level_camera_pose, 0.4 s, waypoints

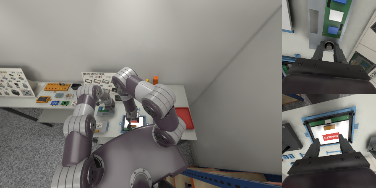R -58 818 273, 1 100 0, -100 1 3, 62. L -271 886 408, 1 100 0, 3 0 100, 34. Base. Camera 923, 0 84 55, 100 0 0
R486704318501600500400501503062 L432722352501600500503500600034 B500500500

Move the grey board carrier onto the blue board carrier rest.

R484710314500600500400500503062 L431725352500600500502500600000 B501500500
